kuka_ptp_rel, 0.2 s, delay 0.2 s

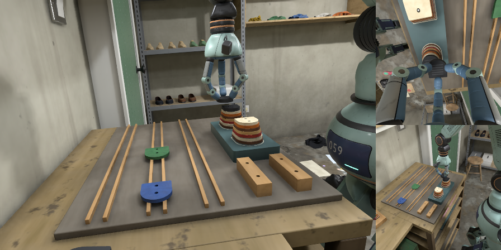R joints 12 7 123 2 41 26, 359 -81 126, 0 -1 -100, 77 -64 1, 29, tips 0 -23 145, 19 12 145, -19 11 145. Torso joints 274. Base. Camera 525 537 229, -10 -96 -28, -99 12 -7

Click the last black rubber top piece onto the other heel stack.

PTP_REL {A1 -6.73, A2 -0.72, A3 1.40, A4 -1.42, A5 -0.68, A6 7.75}
GRIP(14.3)
